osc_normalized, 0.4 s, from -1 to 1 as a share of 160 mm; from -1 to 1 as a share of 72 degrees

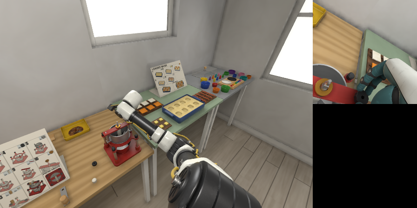R 501 -523 217, 0 1 -100, 83 -55 0, 18, tips 14 29 124, 24 60 125, 5 62 125, -10 42 56, -22 42 51. Base. Camera 37 -82 746, 43 -71 -56, -86 -52 0

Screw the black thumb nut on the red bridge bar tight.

[0.000, 0.002, 0.006, 0.000, 0.000, 0.000, 0.46, -0.039, -0.171, 0.051, 0.012, 0.102, 0.025, 0.000, 0.098, 0.032, 0.010, -0.006, 0.006, -0.002, -0.003, 0.007, 0.000, 0.000, 0.000]
